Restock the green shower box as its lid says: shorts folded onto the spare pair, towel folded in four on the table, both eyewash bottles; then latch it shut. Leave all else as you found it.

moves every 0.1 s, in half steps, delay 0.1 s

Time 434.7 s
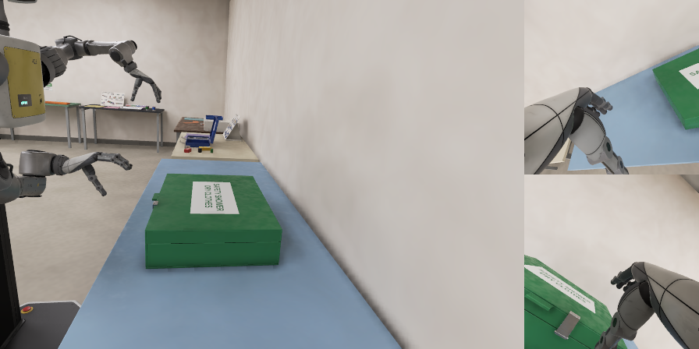C515 R386578499575564513563423511104t509490633i525612635m507612635r488613632e354551407 L357520649500600500413500450104t509510633i525389635m507388636r488387632e254467669

hold
hold
hold
hold
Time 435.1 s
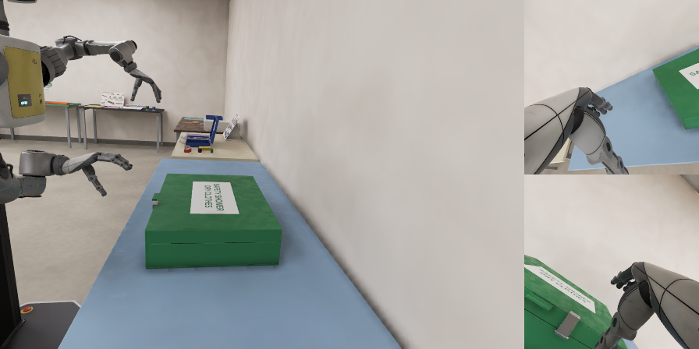C515 R386578499575564513563423511104t509490633i525612635m507612635r488613632e354551407 L357520649500600500413500450104t509510633i525389635m507388636r488387632e254467669

done
